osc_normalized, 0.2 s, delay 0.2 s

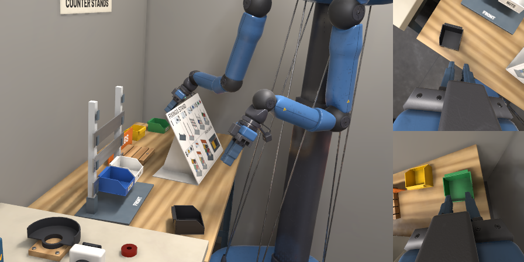R 163 -719 115, 50 -31 -81, -71 -69 -17, 32. L 457 150 202, 49 -9 -87, -36 -93 -11, 21. Base. Camera 1274 1125 695, -55 -78 -30, -83 55 8

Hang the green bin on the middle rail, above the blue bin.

[-0.006, -0.136, -0.096, -0.150, 0.045, -0.040, 0.33, 0.000, 0.000, 0.000, 0.000, 0.000, 0.000, 0.56, -0.001, -0.002, 0.000]
